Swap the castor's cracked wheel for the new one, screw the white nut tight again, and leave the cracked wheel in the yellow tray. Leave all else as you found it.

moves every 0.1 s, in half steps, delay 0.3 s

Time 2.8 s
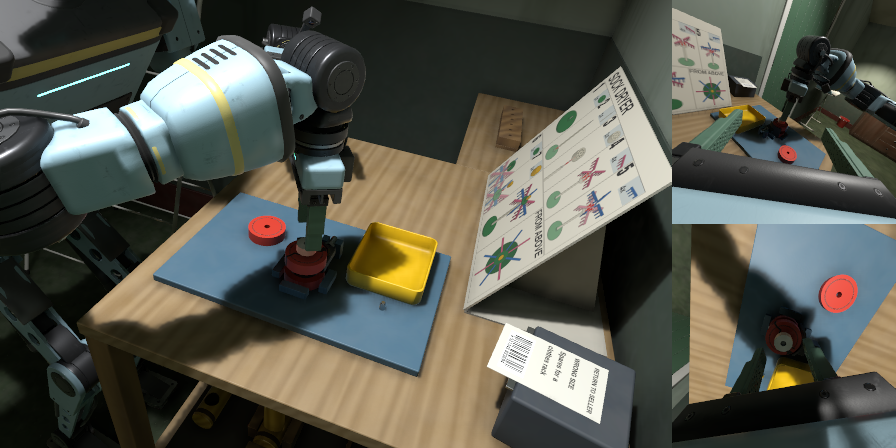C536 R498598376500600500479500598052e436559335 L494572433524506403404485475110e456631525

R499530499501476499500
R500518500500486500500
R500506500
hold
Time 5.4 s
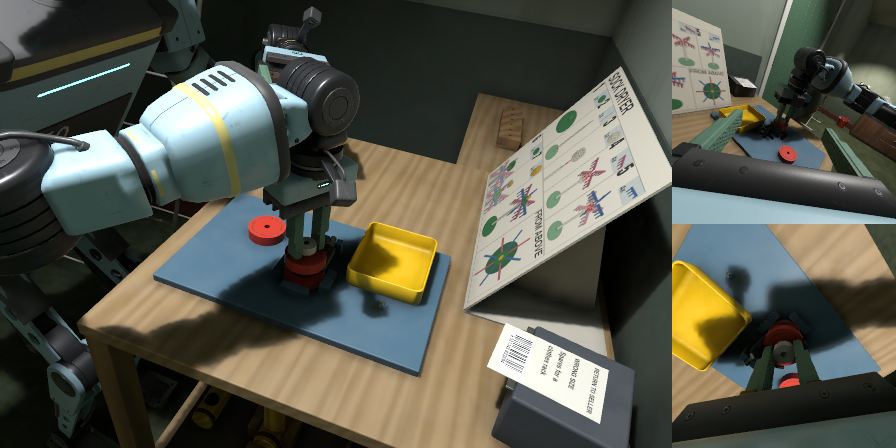C536 R498605376500600500428500430027e435563334 L494572433524506403404485475110e456631525

R500498500500394500500
R500498500499402501500
R500498500499438501500
R500500500500476500500
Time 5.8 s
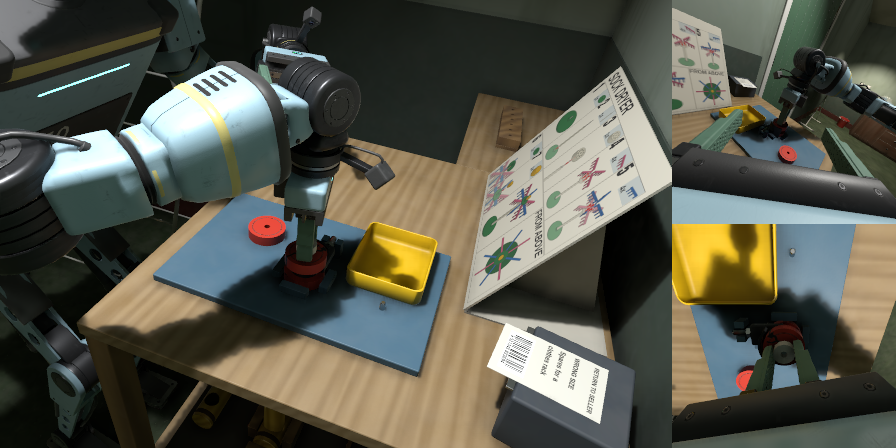C536 R498605376500600500498500400027e435563334 L494572433524506403404485475110e456631525

hold
hold
R500498500500500500510
R500498500500500500508
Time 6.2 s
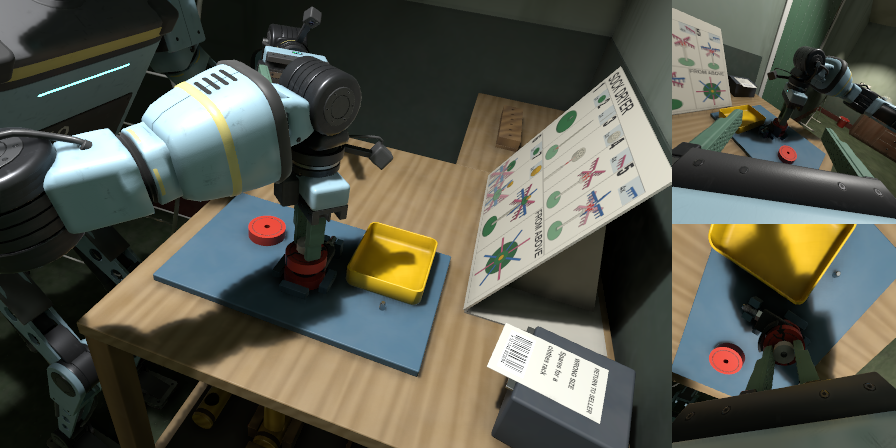C536 R498605376500600500544500410027e435563334 L494572433524506403404485475110e456631525

hold
hold
R500500500500508500500
R499500501500546500500
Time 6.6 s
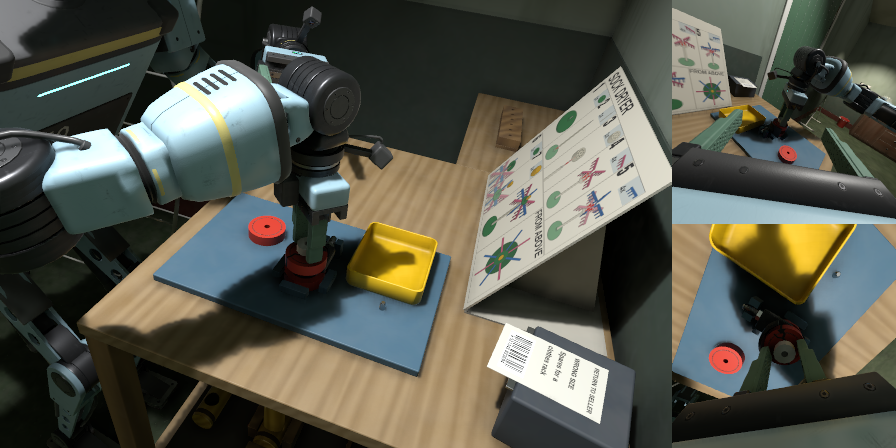C536 R498605376500600500544500410036e435563334 L494572433524506403404485475110e456631525

R499500501500588500500
R500500500500608500500
R501500499500610500500
R500502500500610500500
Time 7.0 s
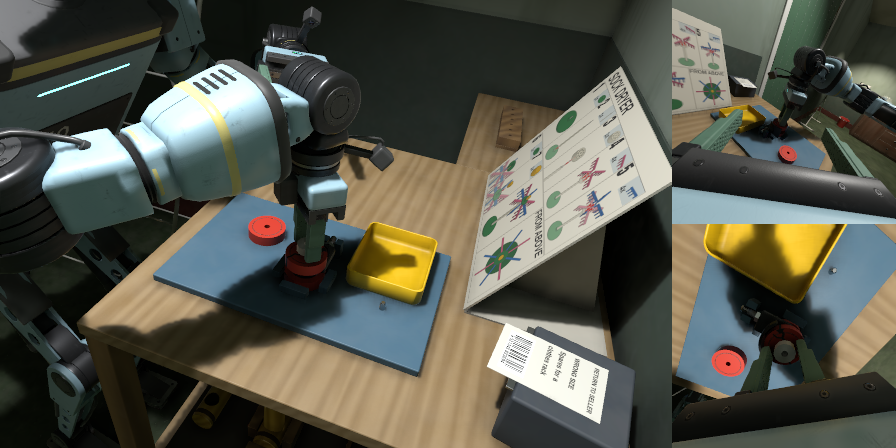C536 R498604376500600500531500405035e435563334 L494572433524506403404485475110e456631525

R500502500499610499500
R500500500500612497500
R500500500501610499500
R499500499501612499500
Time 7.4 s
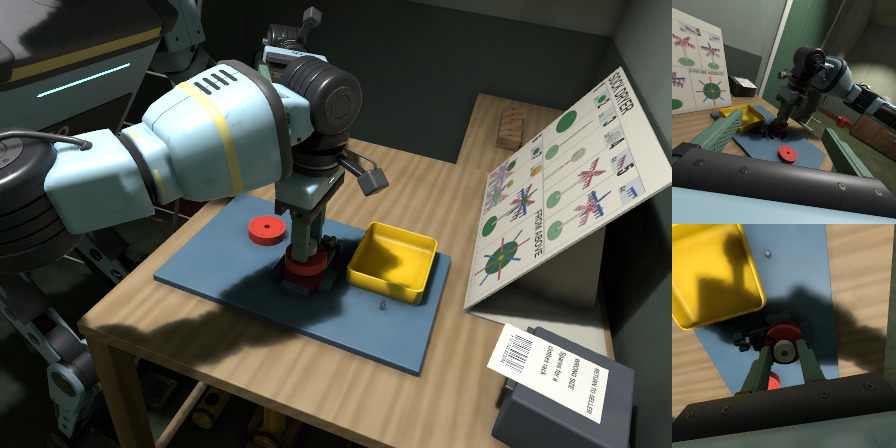C536 R498605376500600500453500412035e435563334 L494572433524506403404485475110e456631525

R500500500500610500500e500492500
R500500500500612500500
R500500500500612500500
R500500500500610500500
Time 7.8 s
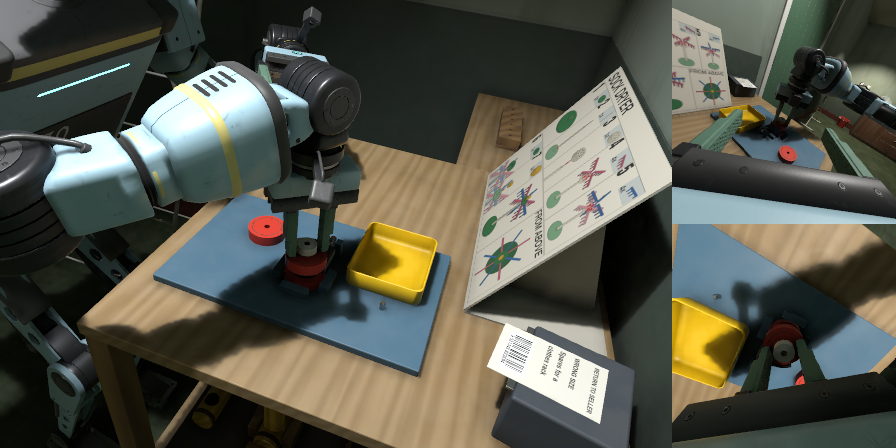C536 R498605376500600500403500474035e435564334 L494572433524506403404485475110e456631525

R500500500499610499500
R500500500500610497500
R500500500500610497500
R499500499500612500500
